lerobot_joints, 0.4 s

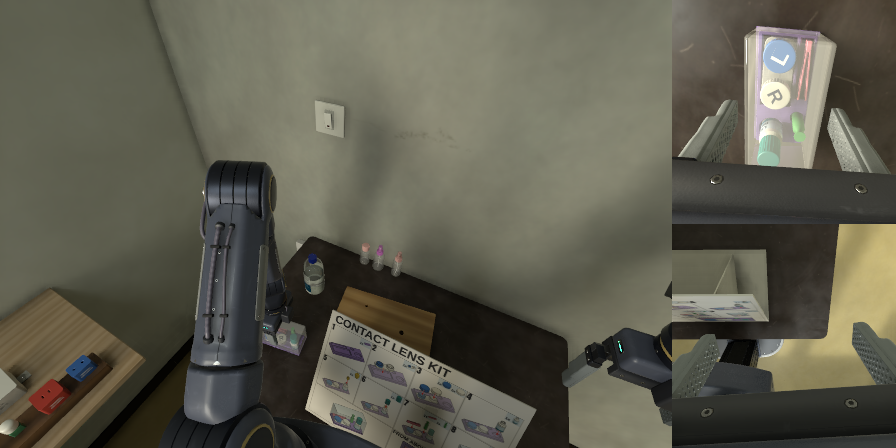R joints -26 -3 -23 112 -23 73 9, 338 -277 1121, 0 0 -100, 0 -100 0, 110. L joints 8 51 -28 114 18 11 53, 364 347 782, 0 0 -100, 100 8 0, 74. Torso joints 572. Base. Camera 48 34 1590, 66 29 -69, 40 -91 0
{"right_j1.pos": -25.6, "right_j2.pos": -3.4, "right_j3.pos": -23.4, "right_j4.pos": 112.5, "right_j5.pos": -22.5, "right_j6.pos": 72.8, "right_j7.pos": 9.4, "right_grip.pos": 100, "left_j1.pos": 7.8, "left_j2.pos": 50.5, "left_j3.pos": -28.0, "left_j4.pos": 113.9, "left_j5.pos": 17.7, "left_j6.pos": 10.6, "left_j7.pos": 52.8, "left_grip.pos": 67, "t1.pos": 571.6, "forward.pos": 0.0, "left.pos": 0.0, "turn_left.pos": 0.0}

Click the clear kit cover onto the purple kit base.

{"right_j1.pos": -25.6, "right_j2.pos": -3.4, "right_j3.pos": -23.5, "right_j4.pos": 112.5, "right_j5.pos": -22.5, "right_j6.pos": 72.8, "right_j7.pos": 9.4, "right_grip.pos": 100, "left_j1.pos": -3.0, "left_j2.pos": 39.8, "left_j3.pos": -37.1, "left_j4.pos": 119.6, "left_j5.pos": 15.4, "left_j6.pos": 18.3, "left_j7.pos": 55.1, "left_grip.pos": 67, "t1.pos": 571.6, "forward.pos": 0.1, "left.pos": -0.1, "turn_left.pos": 0.0}
